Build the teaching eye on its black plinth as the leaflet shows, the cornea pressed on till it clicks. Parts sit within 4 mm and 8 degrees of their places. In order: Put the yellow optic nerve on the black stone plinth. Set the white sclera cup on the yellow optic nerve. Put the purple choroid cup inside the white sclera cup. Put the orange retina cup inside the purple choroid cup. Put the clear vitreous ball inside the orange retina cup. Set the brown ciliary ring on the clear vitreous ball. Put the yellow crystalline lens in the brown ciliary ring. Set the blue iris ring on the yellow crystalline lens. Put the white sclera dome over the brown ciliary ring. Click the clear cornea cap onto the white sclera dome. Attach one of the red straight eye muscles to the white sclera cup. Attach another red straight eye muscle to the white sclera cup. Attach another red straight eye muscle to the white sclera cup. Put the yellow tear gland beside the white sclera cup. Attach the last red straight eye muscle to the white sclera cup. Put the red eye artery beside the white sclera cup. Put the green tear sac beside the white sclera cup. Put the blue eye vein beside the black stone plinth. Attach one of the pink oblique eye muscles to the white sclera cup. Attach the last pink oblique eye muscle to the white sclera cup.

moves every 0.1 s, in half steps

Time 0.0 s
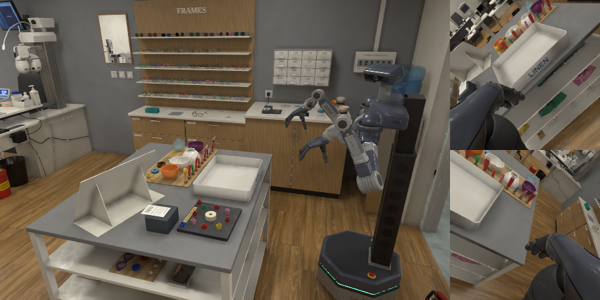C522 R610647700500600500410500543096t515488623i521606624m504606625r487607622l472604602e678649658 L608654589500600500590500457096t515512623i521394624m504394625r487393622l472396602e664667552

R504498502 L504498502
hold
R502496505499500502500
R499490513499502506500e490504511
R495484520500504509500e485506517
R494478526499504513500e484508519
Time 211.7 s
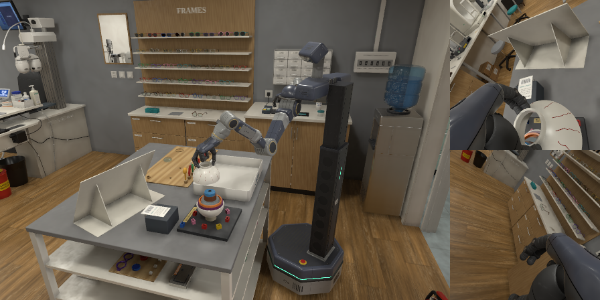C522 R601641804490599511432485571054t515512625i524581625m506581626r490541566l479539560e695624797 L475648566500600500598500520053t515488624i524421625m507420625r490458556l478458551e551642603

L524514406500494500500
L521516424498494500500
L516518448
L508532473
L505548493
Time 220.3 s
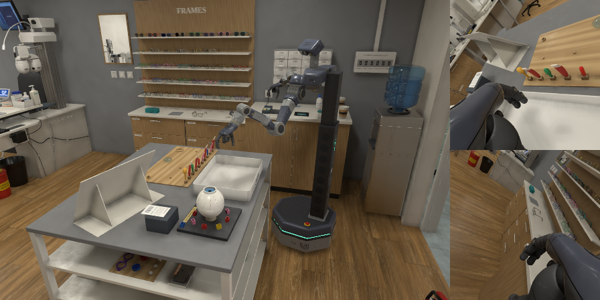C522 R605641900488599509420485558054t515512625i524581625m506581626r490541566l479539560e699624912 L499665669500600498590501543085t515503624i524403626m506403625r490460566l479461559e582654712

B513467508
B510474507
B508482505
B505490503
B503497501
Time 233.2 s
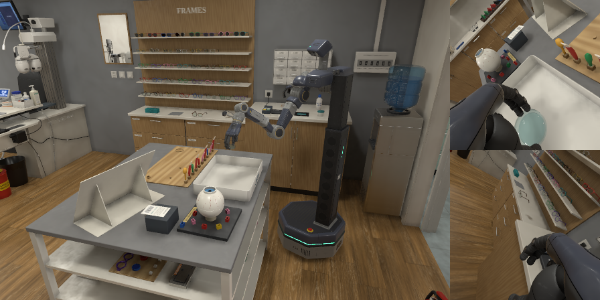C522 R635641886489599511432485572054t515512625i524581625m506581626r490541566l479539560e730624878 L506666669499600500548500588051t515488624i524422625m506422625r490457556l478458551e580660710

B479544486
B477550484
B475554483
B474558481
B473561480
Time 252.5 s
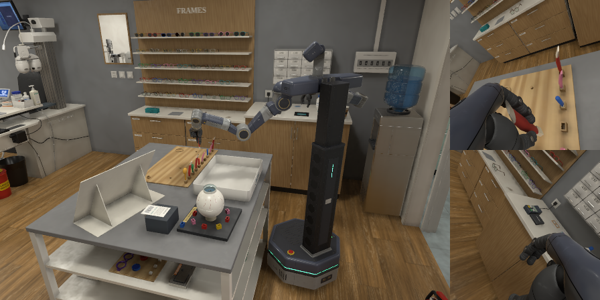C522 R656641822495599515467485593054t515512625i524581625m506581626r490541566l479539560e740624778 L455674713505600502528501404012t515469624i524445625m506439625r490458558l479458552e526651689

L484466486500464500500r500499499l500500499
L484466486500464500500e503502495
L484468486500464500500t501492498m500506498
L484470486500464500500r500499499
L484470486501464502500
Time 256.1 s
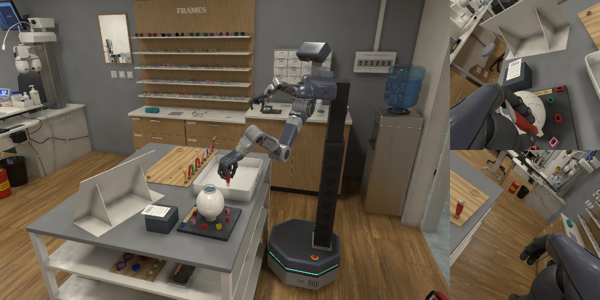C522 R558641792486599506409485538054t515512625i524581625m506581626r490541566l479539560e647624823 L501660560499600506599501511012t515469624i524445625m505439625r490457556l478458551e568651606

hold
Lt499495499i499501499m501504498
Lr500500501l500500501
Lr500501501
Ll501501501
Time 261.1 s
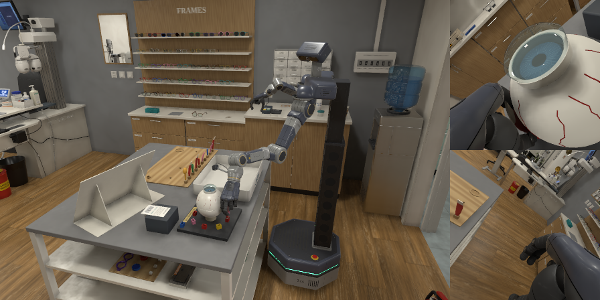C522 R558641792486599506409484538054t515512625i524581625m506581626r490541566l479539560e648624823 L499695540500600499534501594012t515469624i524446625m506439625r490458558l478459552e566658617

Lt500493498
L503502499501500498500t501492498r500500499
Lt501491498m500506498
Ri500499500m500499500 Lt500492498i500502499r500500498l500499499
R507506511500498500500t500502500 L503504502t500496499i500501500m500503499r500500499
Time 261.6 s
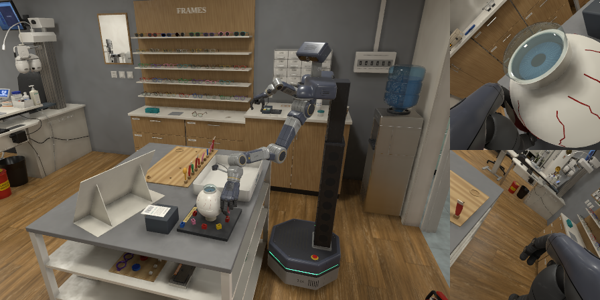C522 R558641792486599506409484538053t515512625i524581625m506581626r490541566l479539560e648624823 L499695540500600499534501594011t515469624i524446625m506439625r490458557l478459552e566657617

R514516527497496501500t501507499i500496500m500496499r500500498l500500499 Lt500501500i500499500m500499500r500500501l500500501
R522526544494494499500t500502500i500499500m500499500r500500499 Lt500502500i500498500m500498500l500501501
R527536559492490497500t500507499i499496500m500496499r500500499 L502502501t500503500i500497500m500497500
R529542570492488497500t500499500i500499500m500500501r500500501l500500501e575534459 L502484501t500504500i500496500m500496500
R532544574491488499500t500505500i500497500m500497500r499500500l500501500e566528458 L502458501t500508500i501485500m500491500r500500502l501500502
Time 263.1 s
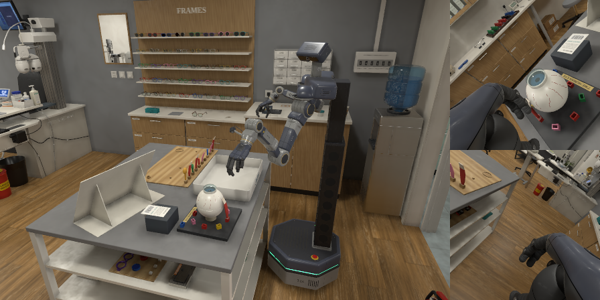C522 R574666830491599488402493519045t515517624i524577625m506577625r490540566l479539560e673640807 L509657569491599496561509579038t515480624i524427625m506427625r490460566l479460559e571665623

L510454598497534508500
L508458601497534508500
L508460601497534508500
L507464603497534508500
L507468603497534508500
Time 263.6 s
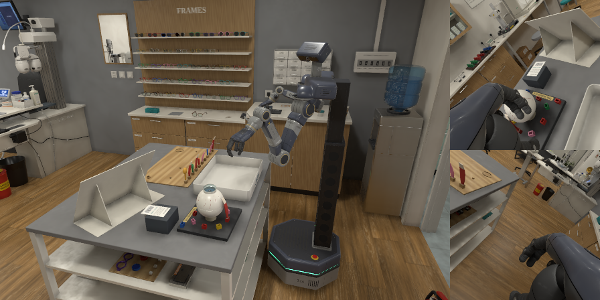C522 R574666830491599488402493520045t515517624i524577625m506577625r490540566l479539560e673640807 L511646597481598496581518556038t515480624i524427625m506427625r490460566l479461560e573668630

L508470604499534509500
L507470606499534509500e502504513
L507472606497534508500
L508476604496534510500
L507476606496534510500
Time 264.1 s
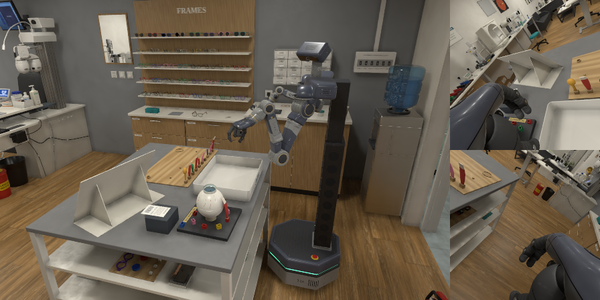C522 R574666830491599488402493520045t515517624i524577625m506577625r490540566l479539560e673640807 L512639626472596499592527528038t515480624i524427625m506427625r490460566l479461560e573669634

L508476604497532508500
L508478604497532508500
L508480604496534510500
L507480603496536510500
L500482594497532508500
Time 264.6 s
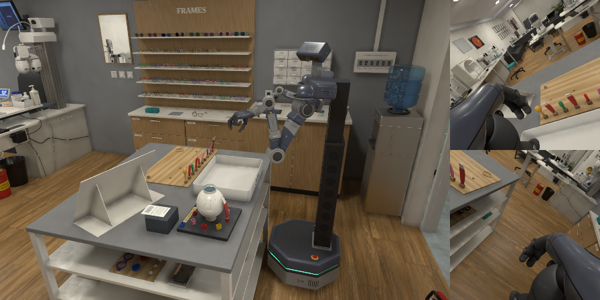C522 R574666830491599488402493520045t515517624i524577625m506577625r490540566l479539560e673640807 L513633656465594505594535496038t515480624i524427625m506427625r490460566l479461560e570669640

L494486578497528508500
L482490552499522506500
R501498498 L474494524501514503500
L478498505502508501500
hold
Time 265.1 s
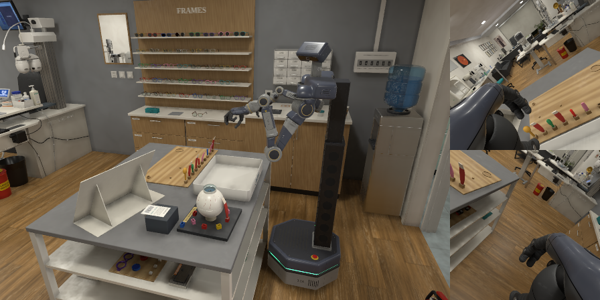C522 R574666830491599488402493520045t515517624i524577625m506577625r490540566l479539560e673640807 L508631666463592510591538482038t515480624i524427625m506427625r490460566l479461560e567667643

L500498496
L502498497
hold
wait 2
L501500494
R500498496 L500500493
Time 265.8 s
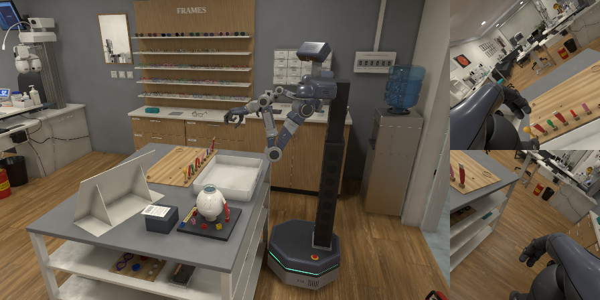C522 R574666830491599488402493520045t515517624i524577625m506577625r490540566l479539560e673640807 L508631665463592510591538483038t515480624i524427625m506427625r490460566l479461560e567667643

L500500496
R501498498
hold
hold
B499499504
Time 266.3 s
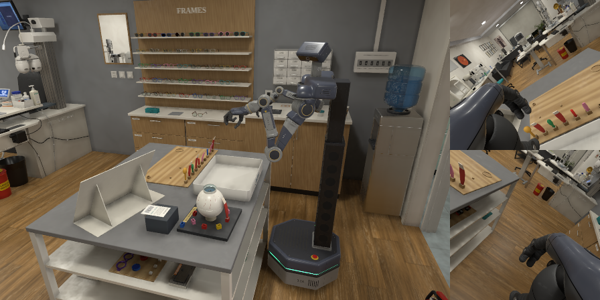C522 R574666830491599488402493519045t515517624i524577625m506577625r490540566l479539560e673640807 L508631665463592510591538483038t515480624i524427625m506427625r490460566l479461560e567667643

B498497510
B497494518
B495491527
B493489535
B492487541
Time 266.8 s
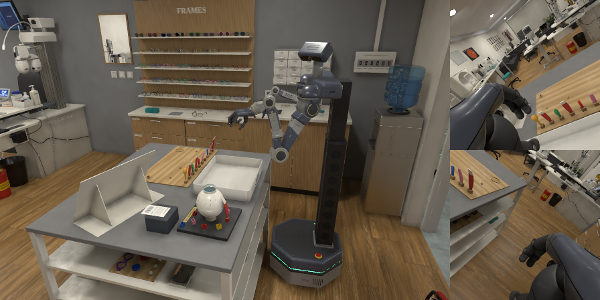C522 R565666827492599487401493510045t515517624i524577625m506577625r490540566l479539560e667640812 L515631656462592506592538492038t515480624i524427625m506427625r490460566l479461560e575667640

B492484548
B491482555
B489481561
B488479565
B488477570
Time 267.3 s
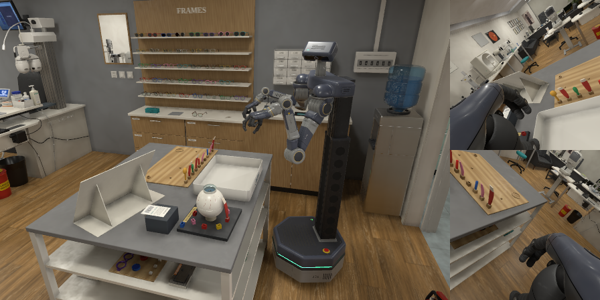C522 R545665815495599486401493487045t515517624i524577625m506577625r490540566l479539560e649640823 L535631637462592498592538512038t515480624i524427625m506427625r490460566l479461560e596667635

B487476574
B487475578
B486474580
B486473581
B486473582
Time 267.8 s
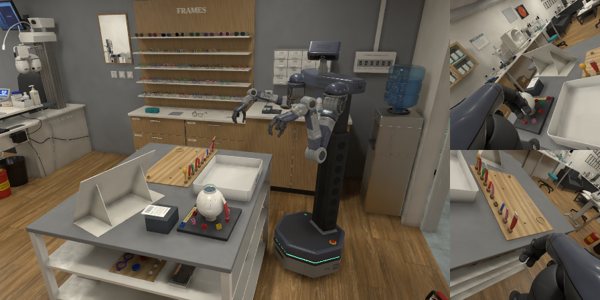C522 R524665793500599485409493458045t515517624i524577625m506577625r490540566l479539560e622640832 L568631621464592486584538539038t515480624i524427625m506427625r490460566l479461560e626667636

B486473582
B486473581
B487474579
B487475577
B487476574
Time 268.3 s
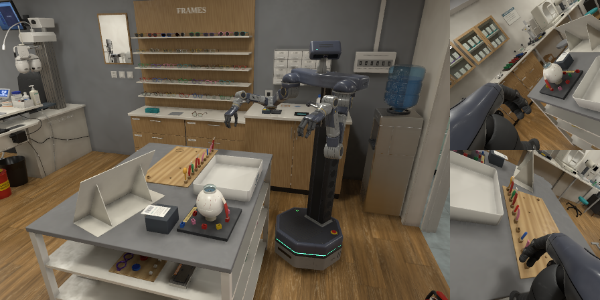C522 R511666769504599485424493435045t515517624i524577625m506577625r490540566l479539560e591640832 L600631615469592477570538561038t515480624i524427625m506427625r490460566l479461560e655667647

L504500500 B488477570
B489479565
B489481560
B490483554
B492485547
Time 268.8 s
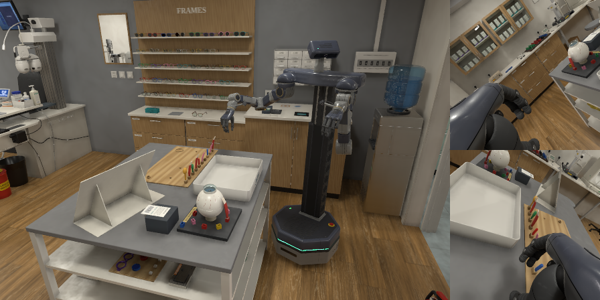C522 R506666743508599487444493418045t515517624i524577625m506577625r490540566l479539560e568640826 L632631617476592470552538577038t515480624i524427625m506427625r490460566l479461560e675668661

B493487540
B494489533
B495492526
R504498501 B496494518
B498497510
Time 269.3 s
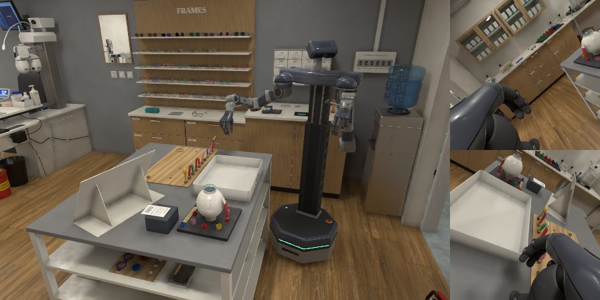C522 R506666733509599488452493412045t515517624i524577625m506577625r490540566l479539560e558640821 L644631621479592468544538581038t515480624i524427625m506427625r490460566l479461560e683668670

hold
hold
hold
hold
hold
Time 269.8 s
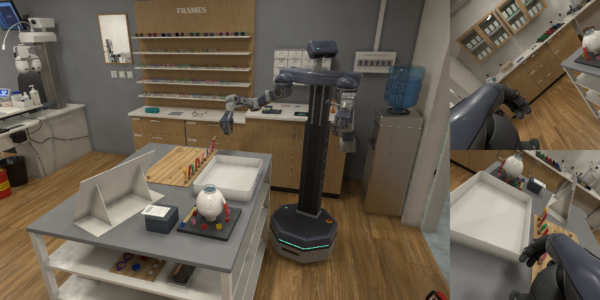C522 R506666732509599488452493412045t515517624i524577625m506577625r490540566l479539560e558640820 L644631620480592468543538582038t515480624i524427625m506427625r490460566l479461560e683667670

E498500
E485498
E458494
E424488
E393483
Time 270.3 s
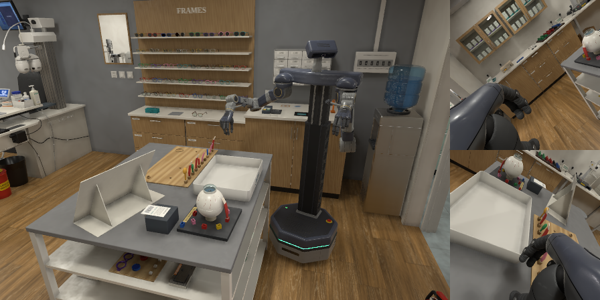C522 R506666732509599488452493412045t515517624i524577625m506577625r490540566l479539560e558640820 L644631621480592468543538582038t515480624i524427625m506427625r490460566l479461560e683667670

E372480
E365479
E374480
E397483
E431489
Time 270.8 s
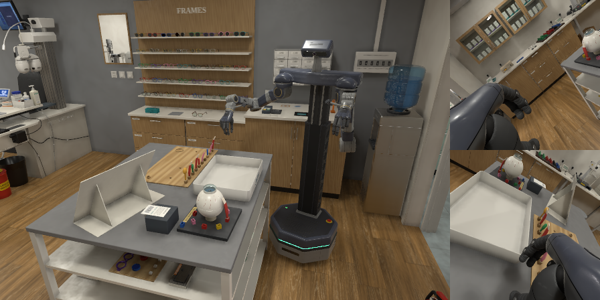C522 R506666732509599488452493412045t515517624i524577625m506577625r490540566l479539560e558640820 L644631621480592468543538582038t515480624i524427625m506427625r490460566l479461560e683667670

hold
hold
hold
hold
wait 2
R500500503
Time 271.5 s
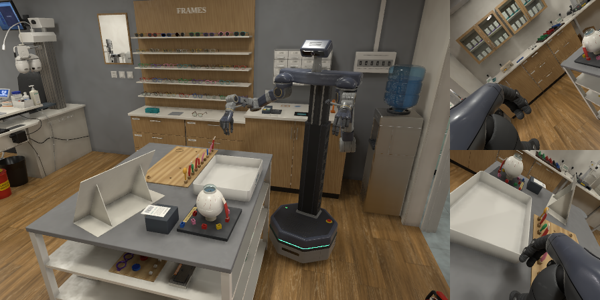C522 R506666732509599488452493412045t515517624i524577625m506577625r490540566l479539560e558640820 L644631621480592468543538582038t515480624i524427625m506427625r490460566l479461560e683667670

R479502512504498499500
R456506526507496496500
R434512539508494494500
R420518551509494492500e461470481
R417522559508490491500e457466476
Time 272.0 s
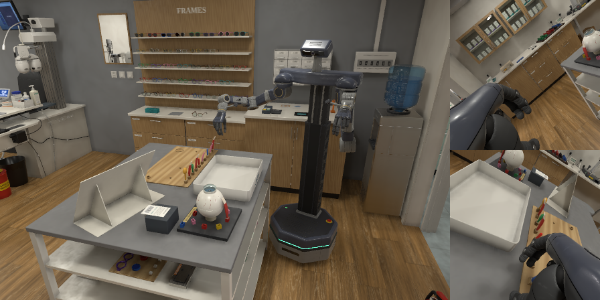C522 R492669741514599494456501410045t515517624i524577625m506577625r490540566l479539560e551635817 L644631621480592468543538582038t515480624i524427625m506427625r490460566l479461560e683667670

R418522564505488491500e455472467
R428530563501488489500e457480461
R438538560495486488500e459484454
R456550550489486491500e465494451
R472562539489490493500e473504452
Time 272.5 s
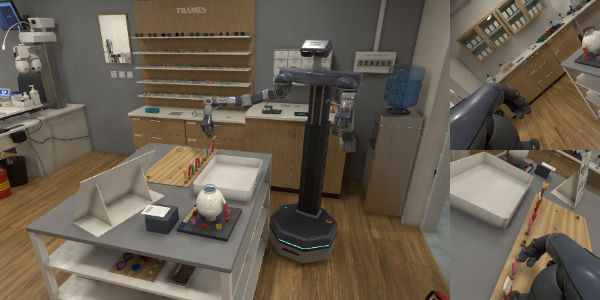C522 R474679756525597494468503405045t515517624i524577625m506577625r490540566l479539560e540630806 L644631621480592468543538582038t515480624i524427625m506427625r490460566l479461560e683668670

R488562526492494496500e481508461
R496552514
R502532506
R504512502500500500500
hold
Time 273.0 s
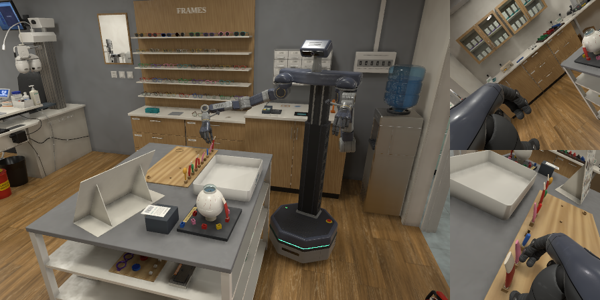C522 R472690760528596491471500404045t515517624i524577625m506577625r490540566l479539560e537632800 L644631621480592468543538582038t515480624i524427625m506427625r490460566l479461560e683668670

hold
hold
hold
R512512498501500502500t500505500i500495500m500496500
R517528496
R519536497t500505500i500495500m500496500
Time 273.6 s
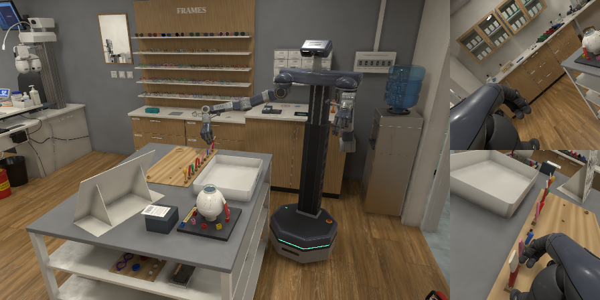C522 R473692759527596492471500404041t515519624i524575625m506575625r490540566l479539560e539635801 L644631621480592468543538582038t515480624i524427625m506427625r490460566l479461560e683668670

R514532498t500504500i500495500m500496500
R509518498t500504500i500495500m500496500
R504504499i500495500m500496500
Rt500504500i500495500m500496500
Rt500504500i500495500m500496500
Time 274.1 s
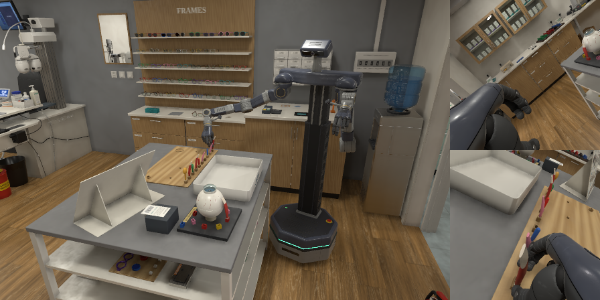C522 R475698759527596492471500404027t515525624i524566625m506568625r490540566l479539560e540637800 L644631621480592468543538582038t515480624i524427625m506427625r490460566l479461560e683667670

Rt500504500i500495500m500496500
Rt500504500i500495500m500496500
Rt500504500i500494500m500496500
Rt500502500i500496500m500496500
Rt500499500i500500499m500496501
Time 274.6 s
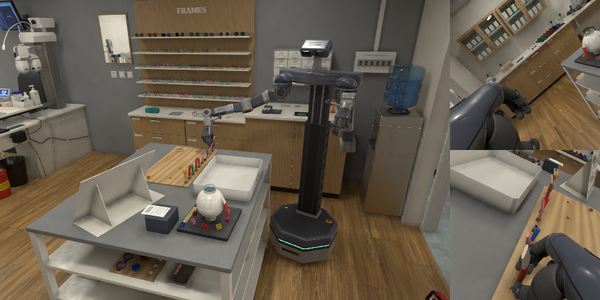C522 R475698759527596492471500404017t515529625i524560626m506562625r490540566l479539560e540637801 L644631621480592468543538582038t515480624i524427625m506427625r490460566l479461560e683667670

Rm500496500
Rm500495500
Rt500507499i499496500m500499499r500500499l500500499
R503494500t501510498i499494500m500499499r500500497l501500497
R504478502i499495499
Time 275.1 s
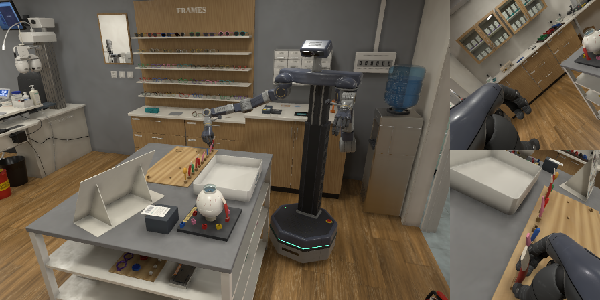C522 R475698759527596492471500404016t515529625i524560626m506560626r490540565l479539559e540637801 L644631621480592468543538582038t515480624i524427625m506427625r490460566l479461560e683668670

R507460502500498500500i499494498m500496498r500500497l501500497
R520460502r500500497l500500497
R535468502
R552470488500498500500i499497499r500500497l500501498e533510543
R560462468500496500500
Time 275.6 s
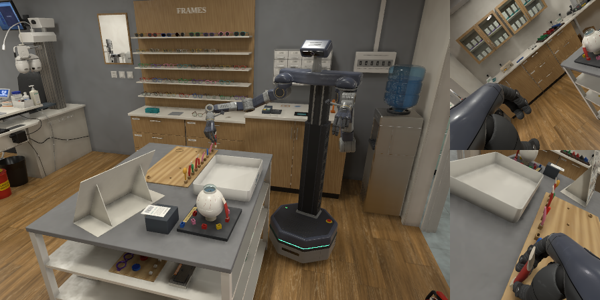C522 R481689758527596492472500404014t515530624i524558625m507561626r490540561l479539555e545638809 L644631621480592468543538582038t515480624i524427625m506427625r490460566l479461560e683668670

R559456446500494500500t500508498i499496499m499495498r500501498l500501498
R555452428502492499500t500509498r499501498
R551452418502492499500m500494498r499501498l500501498e493496495
R547456416499492498500r500501498e487492490
R546456415499492498500t500507499r500501498l500501499e482492481
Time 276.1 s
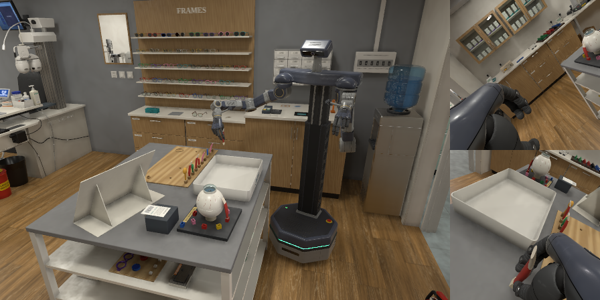C522 R496677739528596495479501402013t515531624i524558625m506561626r490541558l478541552e547638811 L644631620480592468543538582038t515480624i524427625m506427625r490460566l479461560e683668670

R546458415500492500500t500505499i499497499m500495498r500501499e478490477
R548460413500492500500r500501500l500500501e474488472
R546460412499492498500t500506498i500498499r500500501e472488466
R544460412499492498500e468486459
R536464412497492500500e466482453
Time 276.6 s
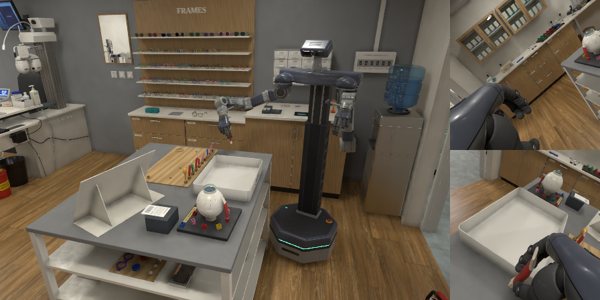C522 R508666715529596497487501401013t515530624i524557625m506561626r490542558l478541553e539635802 L644631621480592468543538582038t515480624i524427625m506427625r490460566l479461560e683668670

R521470422497494500500
R504476436499496498500
R487484453
R476492471500498500500
R481496487
